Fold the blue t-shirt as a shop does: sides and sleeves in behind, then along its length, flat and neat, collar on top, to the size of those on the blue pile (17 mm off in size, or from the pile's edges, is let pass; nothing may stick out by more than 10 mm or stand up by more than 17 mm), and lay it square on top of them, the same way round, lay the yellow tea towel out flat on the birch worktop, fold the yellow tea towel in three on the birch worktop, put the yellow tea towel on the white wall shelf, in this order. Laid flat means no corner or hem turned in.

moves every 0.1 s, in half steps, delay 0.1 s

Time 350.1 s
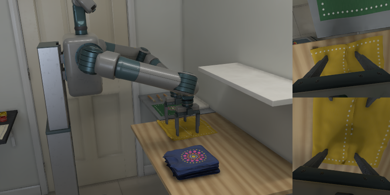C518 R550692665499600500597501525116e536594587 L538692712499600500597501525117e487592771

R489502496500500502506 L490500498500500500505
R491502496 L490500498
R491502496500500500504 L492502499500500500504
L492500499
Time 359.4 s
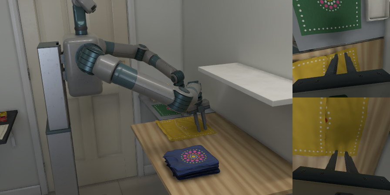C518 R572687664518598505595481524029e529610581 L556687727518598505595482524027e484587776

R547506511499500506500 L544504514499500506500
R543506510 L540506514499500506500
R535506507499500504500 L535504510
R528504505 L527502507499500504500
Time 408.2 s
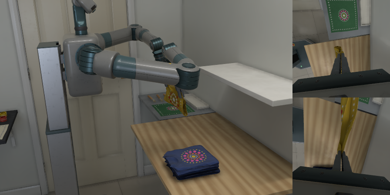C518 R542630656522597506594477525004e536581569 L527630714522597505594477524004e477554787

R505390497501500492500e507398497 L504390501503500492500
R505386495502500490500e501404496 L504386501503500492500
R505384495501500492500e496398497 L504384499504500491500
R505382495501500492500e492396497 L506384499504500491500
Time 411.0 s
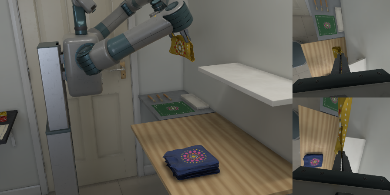C518 R551556655541591511588458523004e527519565 L536556713541591510588458523003e468514778

B505454501
B506445500
B506438500
B507436501
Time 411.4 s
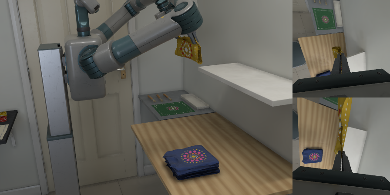C518 R559557634541591512588458522004e534520548 L544556692540591510588458523003e475513760

R496498499498500500500 B507436501
R496498501 B507439500
B506445500
B505453500
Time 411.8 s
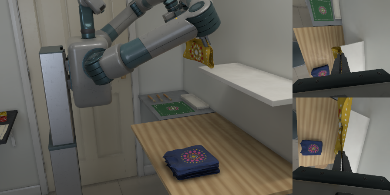C518 R569557609541591512588458523004e544519523 L553556667540591511588458523003e484514735

B504463500
B502475500
B501488500
hold
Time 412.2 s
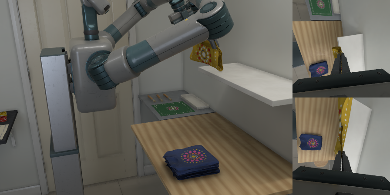C518 R574557595540591512588458523004e550519508 L558556653540591511588458523003e489514720

hold
hold
hold
hold
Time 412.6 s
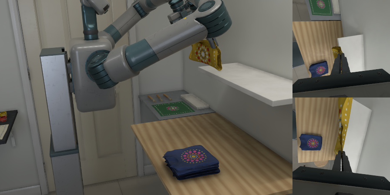C518 R573556597541591511588458523004e550519508 L558556656541591510588458523003e489514720

R499500492
hold
hold
R504498503 L503498505
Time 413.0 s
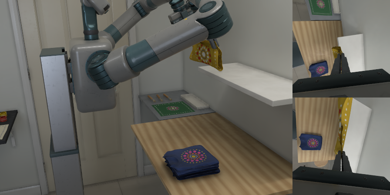C518 R573557596541591511588458523004e550519507 L558556654540591511588458523003e490514719

R513498505 L513498505
R528498505500500498500 L527498507500500498500
R539498507 L539498509
R549498509501500496500 L550500513501500496500
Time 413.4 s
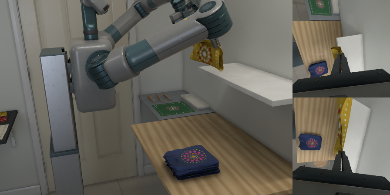C518 R576556597541591511588458523004e550520508 L561556655541591510588458523003e490514719

R559496513 L558500517
R566496516501502494500 L565500520503500494500
R574498518 L573498522503500494500
R580498519501502494500 L581498523503500492500e528512481
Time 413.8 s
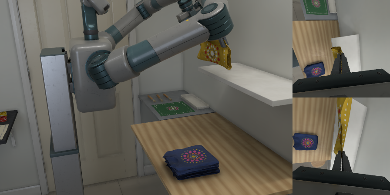C518 R586556599542590512587456523004e551521511 L571556658542590510587457523003e493516718

R584498520501500494500 L585498524e529512477
R588498520499500492500 L589498525501498492500e531512473
R590500521 L589500525e534516472
R590502521501502492500 L589502525
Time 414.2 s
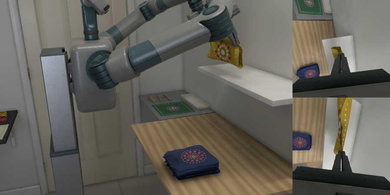C518 R600556603544589512586454523004e553523515 L585556661544589511586455523003e498518714

R590506521 L589506527503500494500
R586510520501500494500 L585510524503500494500
R582514519501500494500 L581514523
R574516516 L573516522503500494500
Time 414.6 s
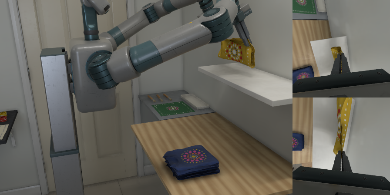C518 R615558607546588512585453522004e555525522 L600558665546588511585453522003e504520709

R566516514 L567516521
R559514513 L558514517503500494500
R551510511501500496500 L548512515e526514472
R539510507 L538510513e521510475
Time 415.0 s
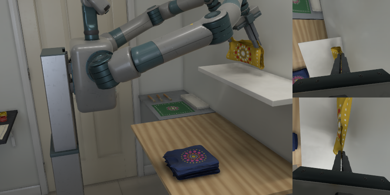C518 R625560609547588513585452522004e557528528 L610560668547588511585452522003e509524704

R528508505501500496500 L528508511
R514510501 L515508507
R504510499 L502510502501498496500
R495514495499502496500 L492514499
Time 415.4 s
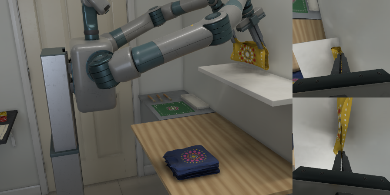C518 R631562611548587513584451522004e557529532 L616562669548587512584451522003e511525701

R489518494 L488520498
R485524493501500496500 L484524499502500498500
R483528493 L482528499503500496500
R481530492500500498500 L480530496
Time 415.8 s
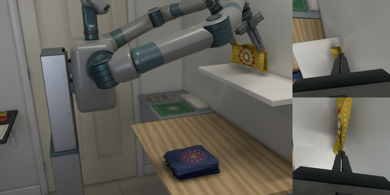C518 R630566610550586513583449522004e558531529 L614566669549586512583449522003e510526704

R477532492 L476532496
R473532491501500496500 L472532495500500498500
R469534490 L469534494500500498500
R466536488501500496500 L465536491501500496500
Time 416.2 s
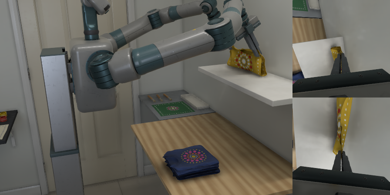C518 R626571609551585513582448522004e558534525 L611571668551585513582448522003e509529708

R464536487 L463536491
R462536487500502498500 L463536493503500496500e488512522
R461536489500502498500 L461538493
R461536489 L461536493
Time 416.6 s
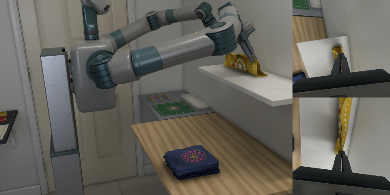C518 R620577608552584514582446521004e559537520 L605577666552584513581446521003e506531712

R462536487500500498500 L461536491500498498500
R462536487500500498500 L463536491
R464536487e500514480 L463534491
R465532490500500498500 L463532491500500498500
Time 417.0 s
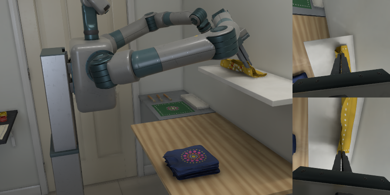C518 R614583606553583514581445521004e559540515 L599583665553583513581445521003e504533716

R465530490 L465530493
R467526490 L467526494
R469524490 L469524494
R473520491 L473520493502500500500
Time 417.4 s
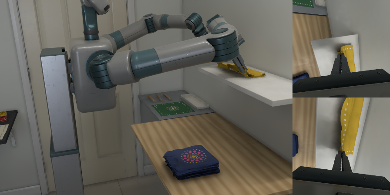C518 R609588605554583515580444521004e558541512 L594588663554583513580444521003e502536719

R477518492 L476518496
R479514492 L480514496
R483510493 L482510497
hold
